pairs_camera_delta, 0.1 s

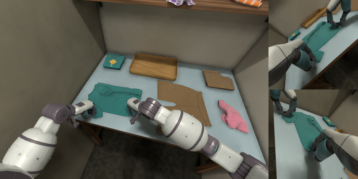R -7 149 792, -3 59 81, -51 -70 50, 0, tips 22 50 150, 30 69 152, 6 71 153. L -275 163 779, 3 60 80, -46 72 -53, 0, tips 22 -51 151, 29 -68 154, 6 -68 153. Base. Camera 1528, 0 -63 -78

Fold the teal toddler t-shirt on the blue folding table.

R: position x=+0 y=+1 z=+1 thumb thumb_x=+0 thumb_y=+2 thumb_z=-1 index index_x=+0 index_y=-2 index_z=-1 middle middle_x=+0 middle_y=+0 middle_z=+0 | L: position x=+0 y=+1 z=+1 grip=+1 thumb thumb_x=+1 thumb_y=-6 thumb_z=-2 index index_x=+0 index_y=+6 index_z=-2 middle middle_x=+0 middle_y=+2 middle_z=-1 | base forward=+0 left=+0 turn_left=+0.0
